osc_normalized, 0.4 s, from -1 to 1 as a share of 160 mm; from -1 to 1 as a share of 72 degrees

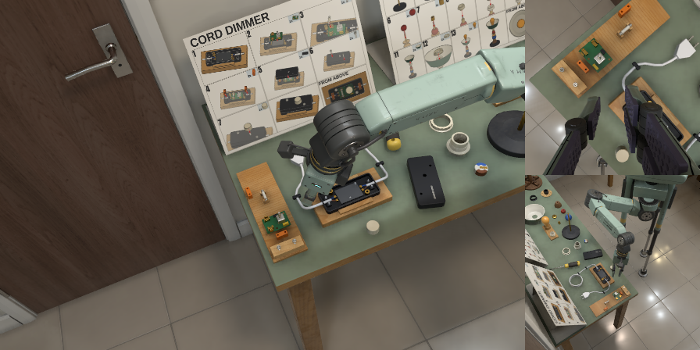R 679 -121 150, 30 -8 -95, 3 -100 9, 26. Base. Camera 437 365 966, 35 -48 -80, -91 -40 -15

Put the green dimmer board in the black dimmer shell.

[0.442, 0.166, -0.227, 0.059, -0.028, -0.155, 0.56, 0.000, 0.000, 0.000]
